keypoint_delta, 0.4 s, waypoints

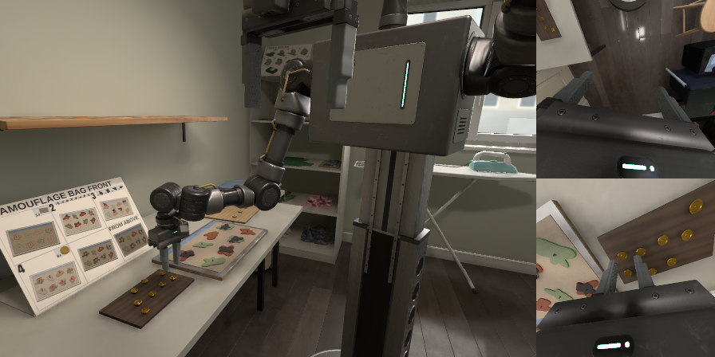R -280 450 765, 0 100 0, -53 0 -85, 30. L 23 -16 329, 0 100 0, 72 0 -70, 110. Base. Camera 524, 1 23 97, 100 -2 0

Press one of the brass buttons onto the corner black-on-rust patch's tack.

R500519510501499500500499500 L500500500 B500500500
